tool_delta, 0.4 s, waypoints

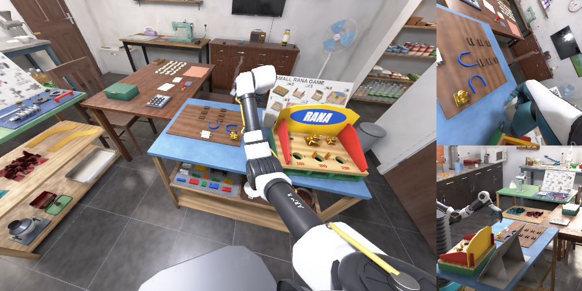R 175 383 607, 27 96 4, -19 1 98, 30, tips 15 16 124, 16 78 125, 6 44 74, -10 40 66, -21 39 60. Base. Head -17 41. Camera 1375, 2 72 69, 100 -3 0

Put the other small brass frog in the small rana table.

R608517578517492556501t500500500i500500500m500500500r500500499l500500500 B500500500
